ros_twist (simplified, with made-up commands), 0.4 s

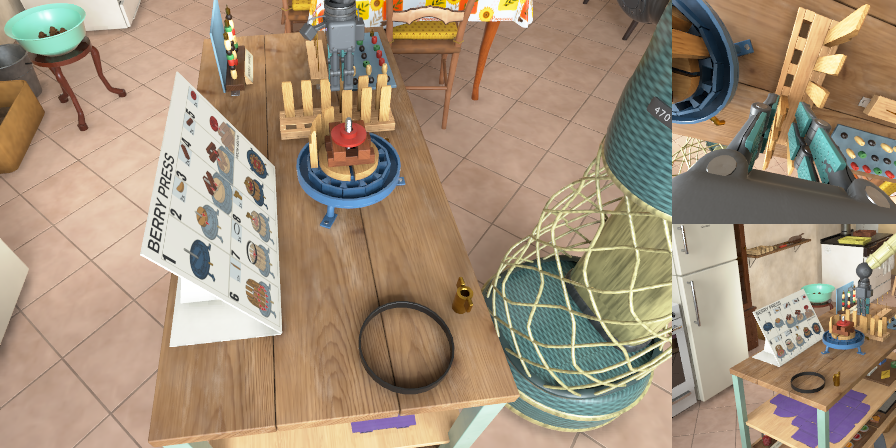R 617 -443 149, 0 0 -100, -21 -98 0, 25. Base. Camera 908 414 726, -19 -61 -77, -95 32 -1

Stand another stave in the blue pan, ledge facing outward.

twist: {linear: {x: 0.001, y: 0.003, z: -0.041}, angular: {x: 0.00, y: 0.00, z: 0.00}}
gripper: {position: 0.025}
cmd_vel: {linear: {x: 0.000, y: 0.000}, angular: {z: 0.000}}
